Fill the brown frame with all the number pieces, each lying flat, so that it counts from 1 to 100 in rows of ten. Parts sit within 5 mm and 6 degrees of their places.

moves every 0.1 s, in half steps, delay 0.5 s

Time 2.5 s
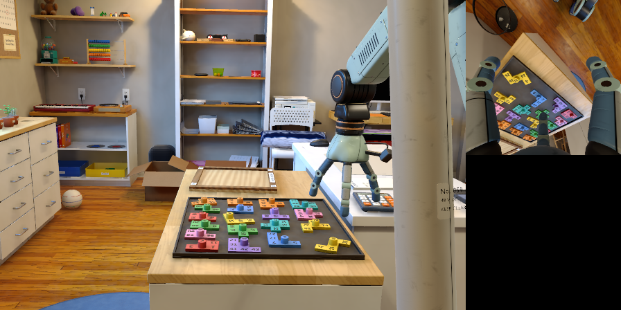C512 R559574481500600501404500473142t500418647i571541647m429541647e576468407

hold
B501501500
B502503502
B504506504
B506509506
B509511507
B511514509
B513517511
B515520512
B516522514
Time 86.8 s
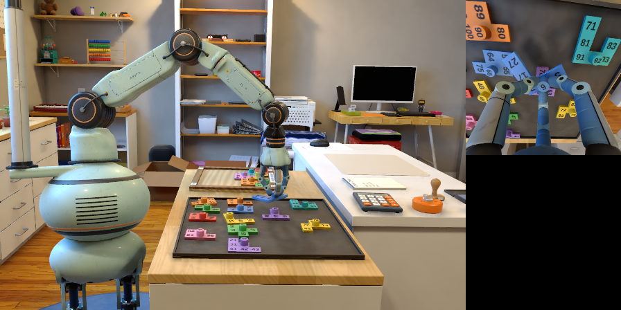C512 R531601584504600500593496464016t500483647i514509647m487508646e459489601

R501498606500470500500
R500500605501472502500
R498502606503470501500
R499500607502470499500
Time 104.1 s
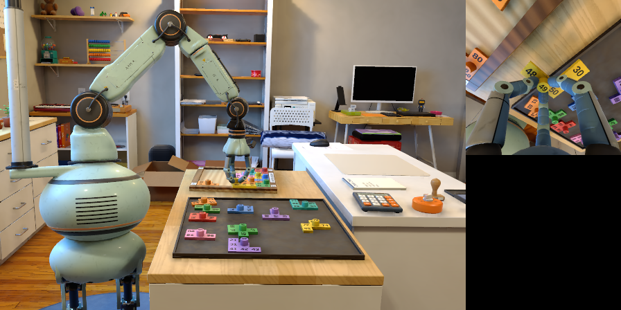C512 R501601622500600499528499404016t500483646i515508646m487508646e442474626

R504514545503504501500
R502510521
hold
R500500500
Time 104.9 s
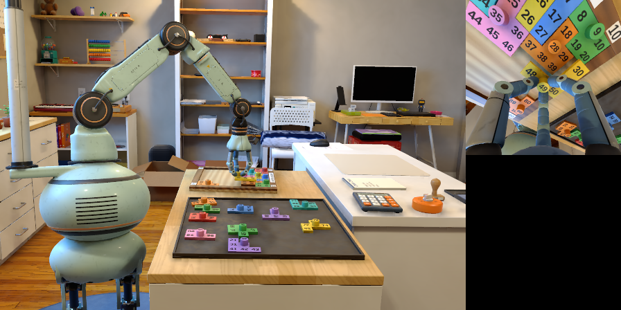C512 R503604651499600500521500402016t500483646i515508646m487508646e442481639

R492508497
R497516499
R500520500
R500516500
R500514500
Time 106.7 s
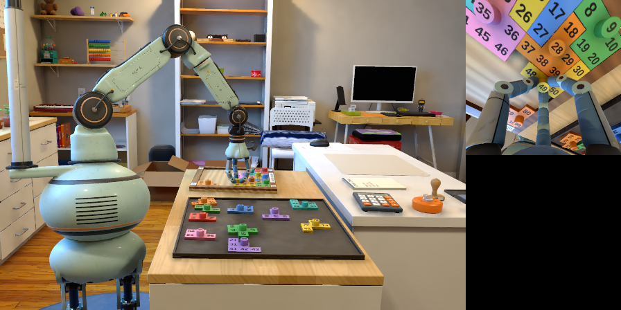C512 R503611651503600502519502402016t500483646i515508646m487508646e444483640

Ri501501500m497501500
Ri501501500m497501500
R500498500
R500480500
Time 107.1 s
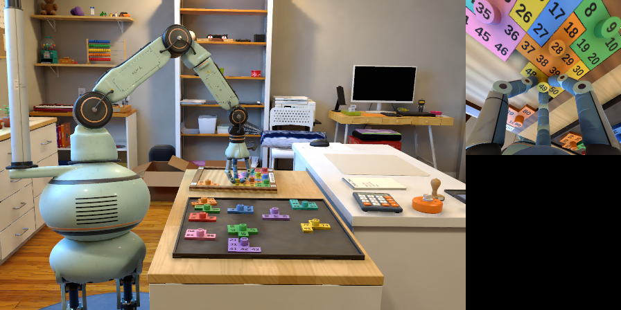C512 R503611651503600502519502402022t500480646i517509646m485509646e444483640

R498462496t500497500i503503501m497502501
R494460483
R489468465
R484476441498498501500
R477484422
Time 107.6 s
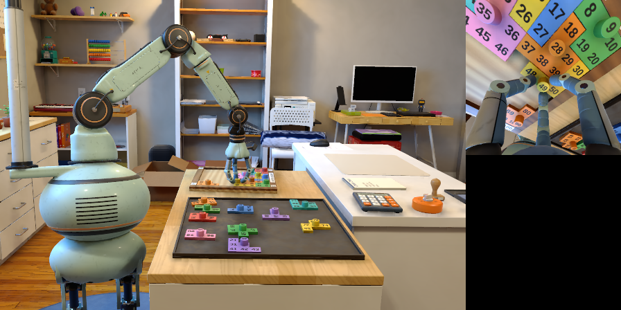C512 R503609651502600502519502402027t500478646i519510646m482511646e443482639

R472492407
R471498401
R470500399498498501500
R470500399
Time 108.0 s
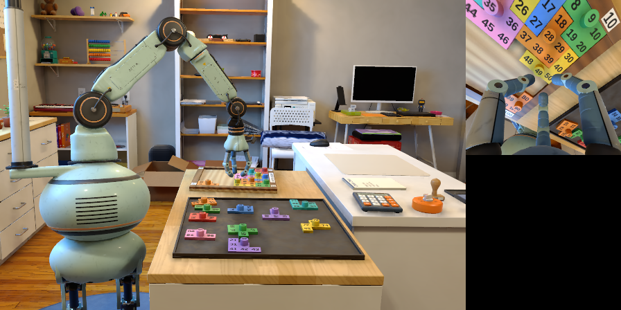C512 R500602644503600502519501402033t500475646i521512647m479512647e439476635

R471500401499498503500
R471500401
R471500401498498501500
R469500401496498502500
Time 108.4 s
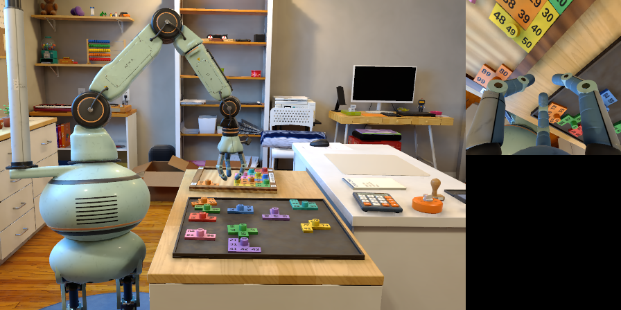C512 R494601622502600502520501402033t500475646i521513647m479512647e438471625

R471500401
R470500399498498501500
R470502399498498501500
R471502401
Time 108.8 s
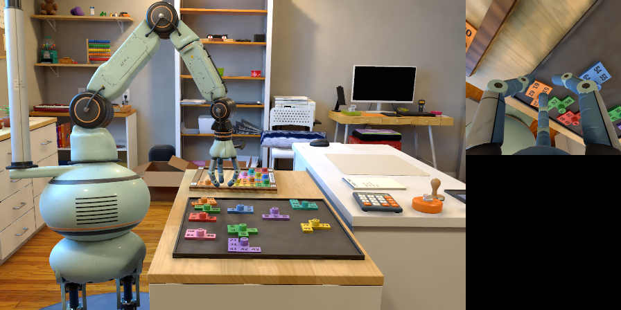C512 R487601600502600502522501402033t500475646i521513647m479512647e438467613

R474506406
R475510414496498502500
R481516434
R487520455
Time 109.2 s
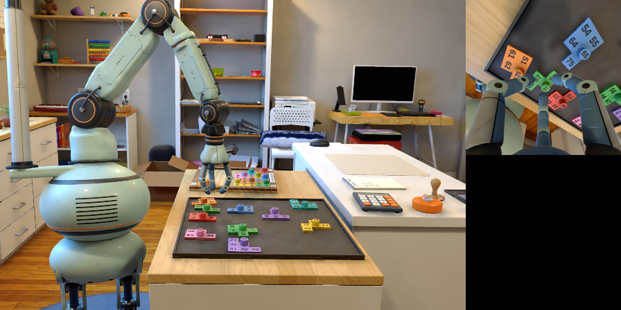C512 R481601578501600501523501403033t500475646i521513647m479512647e437466600

R493514477
hold
hold
R501500502500500500500
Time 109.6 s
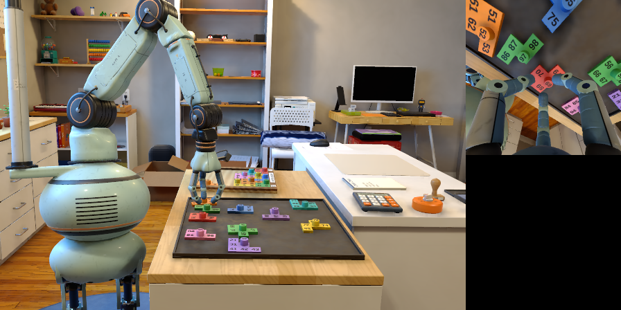C512 R475603560500600500524500403033t500475646i521513647m479512647e437467588

hold
hold
R500516500i499499500m501499500
R498530501t500504499i494497498m506497498
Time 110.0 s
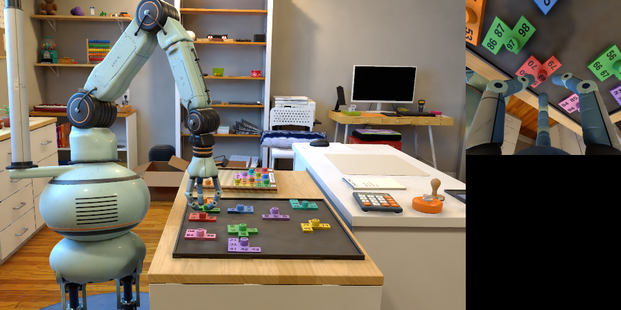C512 R474605557500600500524500403033t500475646i521513647m479512647e438468586

R498536501t500504500i495497500m504497500
R500530500t500504500m504498500
R500518500t500504501i497498501m503498501
Rt500504500i496497500m504498500
Rt500505500i495497500m504497500
